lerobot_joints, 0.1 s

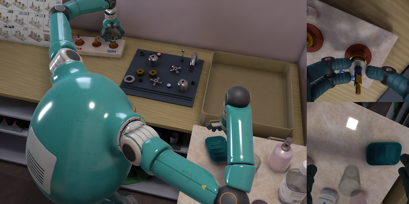R joints 10 95 42 127 -67 111 166, 303 -382 254, 0 1 -100, 50 87 0, 126, tips 0 -75 146, 12 74 147, -12 74 147. L joints 76 89 -65 70 -80 79 -30, 504 559 74, 0 -1 -100, 88 -48 0, 19, tips 0 19 130, 12 -17 131, -12 -16 131. Torso joints 423. Base. Camera -335 -725 1187, 46 51 -73, 75 -66 1
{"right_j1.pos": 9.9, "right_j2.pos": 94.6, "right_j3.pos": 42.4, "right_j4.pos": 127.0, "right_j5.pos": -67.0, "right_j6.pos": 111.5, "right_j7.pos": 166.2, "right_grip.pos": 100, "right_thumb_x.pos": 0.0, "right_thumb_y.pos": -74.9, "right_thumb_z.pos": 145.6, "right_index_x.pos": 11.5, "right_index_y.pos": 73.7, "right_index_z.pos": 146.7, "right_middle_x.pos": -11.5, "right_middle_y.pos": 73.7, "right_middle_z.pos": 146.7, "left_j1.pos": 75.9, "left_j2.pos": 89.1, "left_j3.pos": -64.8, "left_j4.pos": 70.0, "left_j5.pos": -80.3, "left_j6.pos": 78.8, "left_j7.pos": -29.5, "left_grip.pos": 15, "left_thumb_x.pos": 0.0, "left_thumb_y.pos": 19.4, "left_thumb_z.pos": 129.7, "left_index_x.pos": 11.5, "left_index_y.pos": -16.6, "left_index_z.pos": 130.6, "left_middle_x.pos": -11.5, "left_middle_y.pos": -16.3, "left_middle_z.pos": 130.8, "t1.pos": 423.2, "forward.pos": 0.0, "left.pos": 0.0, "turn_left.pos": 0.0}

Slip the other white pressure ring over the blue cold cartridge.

{"right_j1.pos": 9.9, "right_j2.pos": 94.6, "right_j3.pos": 42.4, "right_j4.pos": 127.0, "right_j5.pos": -67.0, "right_j6.pos": 111.5, "right_j7.pos": 166.2, "right_grip.pos": 100, "right_thumb_x.pos": 0.0, "right_thumb_y.pos": -74.9, "right_thumb_z.pos": 145.6, "right_index_x.pos": 11.5, "right_index_y.pos": 73.6, "right_index_z.pos": 146.8, "right_middle_x.pos": -11.5, "right_middle_y.pos": 73.6, "right_middle_z.pos": 146.8, "left_j1.pos": 75.3, "left_j2.pos": 88.7, "left_j3.pos": -64.9, "left_j4.pos": 69.9, "left_j5.pos": -80.4, "left_j6.pos": 78.1, "left_j7.pos": -29.5, "left_grip.pos": 3, "left_thumb_x.pos": 0.0, "left_thumb_y.pos": 13.9, "left_thumb_z.pos": 126.4, "left_index_x.pos": 11.5, "left_index_y.pos": -13.0, "left_index_z.pos": 128.6, "left_middle_x.pos": -11.5, "left_middle_y.pos": -11.5, "left_middle_z.pos": 128.8, "t1.pos": 423.2, "forward.pos": 0.0, "left.pos": -0.1, "turn_left.pos": 0.0}
